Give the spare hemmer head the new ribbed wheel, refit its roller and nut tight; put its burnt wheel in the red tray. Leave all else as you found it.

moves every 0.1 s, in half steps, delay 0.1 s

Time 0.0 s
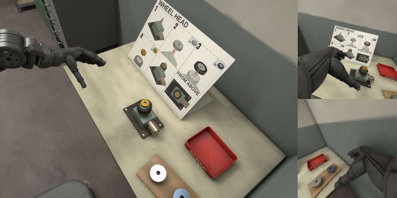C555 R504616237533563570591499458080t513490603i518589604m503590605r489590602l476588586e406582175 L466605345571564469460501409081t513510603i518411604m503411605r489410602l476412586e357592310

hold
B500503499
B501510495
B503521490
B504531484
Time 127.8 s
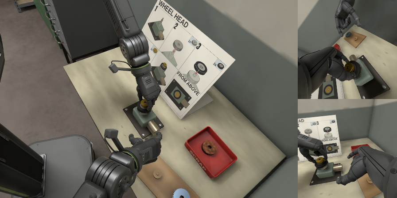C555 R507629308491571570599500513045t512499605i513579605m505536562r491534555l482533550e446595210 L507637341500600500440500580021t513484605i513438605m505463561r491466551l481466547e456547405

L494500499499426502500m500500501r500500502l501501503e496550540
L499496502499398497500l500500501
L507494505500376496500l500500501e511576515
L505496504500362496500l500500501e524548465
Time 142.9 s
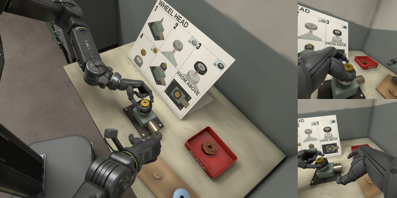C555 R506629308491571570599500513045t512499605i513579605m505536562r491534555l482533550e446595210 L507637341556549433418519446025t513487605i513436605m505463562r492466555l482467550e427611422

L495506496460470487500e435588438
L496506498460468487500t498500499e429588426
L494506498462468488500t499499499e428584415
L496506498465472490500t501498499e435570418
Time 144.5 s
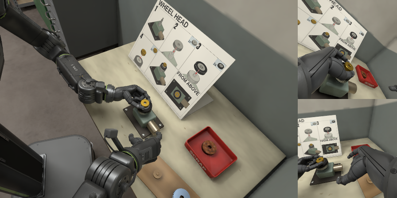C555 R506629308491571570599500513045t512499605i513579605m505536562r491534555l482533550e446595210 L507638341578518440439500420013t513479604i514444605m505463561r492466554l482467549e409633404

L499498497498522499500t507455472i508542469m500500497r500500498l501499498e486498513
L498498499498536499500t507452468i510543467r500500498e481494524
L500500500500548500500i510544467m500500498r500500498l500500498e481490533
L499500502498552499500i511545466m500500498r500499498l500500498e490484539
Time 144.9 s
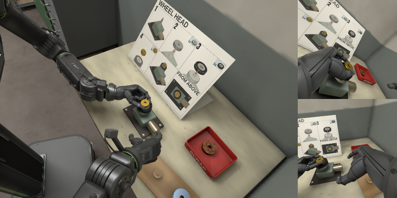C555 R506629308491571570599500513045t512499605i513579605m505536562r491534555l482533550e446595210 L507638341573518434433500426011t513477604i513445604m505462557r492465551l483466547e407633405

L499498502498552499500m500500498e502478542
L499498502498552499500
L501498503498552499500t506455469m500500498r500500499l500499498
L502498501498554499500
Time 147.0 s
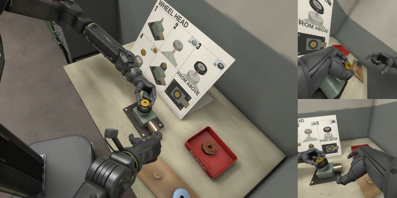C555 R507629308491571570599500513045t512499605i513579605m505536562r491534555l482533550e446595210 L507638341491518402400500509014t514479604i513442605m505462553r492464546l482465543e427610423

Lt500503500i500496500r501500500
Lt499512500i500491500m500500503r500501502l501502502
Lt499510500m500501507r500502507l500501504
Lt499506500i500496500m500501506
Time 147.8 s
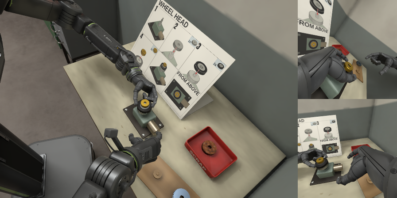C555 R506629308491571570599500513045t512499605i513579605m505536562r491534555l482533550e446595210 L506638341491517402400500510031t513491604i512431605m505464562r491467555l482467547e427610423

L500480541503498499500l500500501
L492472553511494500500m500500499r500499499l500500501
L486464557518490499500r500500496l500500501
L481458555526486500500l501500501e488412564
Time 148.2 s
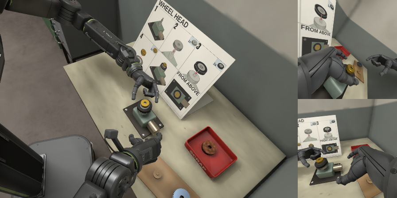C555 R507629307491571570599500513045t512499605i513579605m505536562r491534555l482533550e446595210 L507635346491519402400500509047t513501604i512420605m505464563r491466560l482467548e426606427

L477452549532484501500e491390566
L473450547535482500500l501500501e496372561
L471450546537480501500
L471452546537482501500
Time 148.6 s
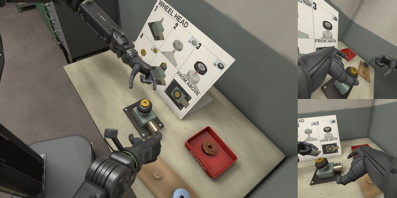C555 R506629308491571570599500513045t512499605i513579605m505536562r491534555l482533550e446595210 L504628355500535406400499500048t513502604i512420605m505464562r491466556l482467549e424591438

L470456544534482502500
L476464535528486501500
L483474525521490502500
L491484516514494502500
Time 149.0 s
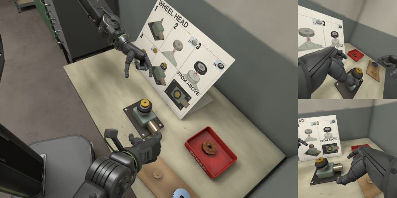C555 R506629308491571570599500513045t512499605i513579605m505536562r491534555l482533550e446595210 L500622362510551415401500489048t513502604i512420605m505464562r491466556l482467550e422571443

L494490508
hold
L497496501503500499500e499498502
L497498501e499502502
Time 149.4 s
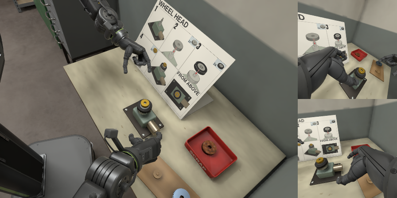C555 R507629308491571570599500513045t512499605i513579605m505536562r491534555l482533550e446595210 L499620364511557418401500486048t513502604i512420605m505464562r491466556l482467550e422565444

Le500502500
hold
hold
hold
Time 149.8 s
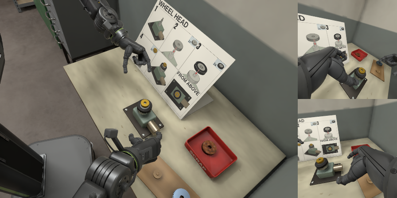C555 R506629308491571570599500513045t512499605i513579605m505536562r491534555l482533550e446595210 L499620364512557419401500486048t513502604i512420605m505464562r491466556l482467550e422565444

hold
hold
hold
hold
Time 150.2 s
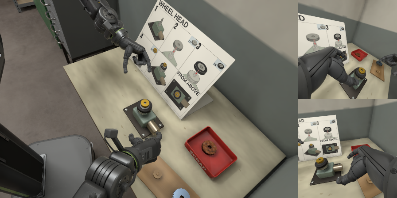C555 R506629308491571570599500513045t512499605i513579605m505536562r491534555l482533550e446595210 L499620364512557419401500486048t513502604i512420605m505464562r491466556l482467550e422565444

hold
hold
hold
hold
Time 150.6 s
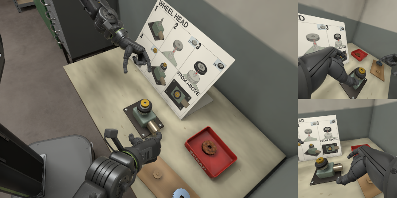C555 R506629308491571570599500513045t512499605i513579605m505536562r491534555l482533550e446595210 L499620364512557419401500486048t513502604i512420605m505464562r491466556l482467550e422565444

done
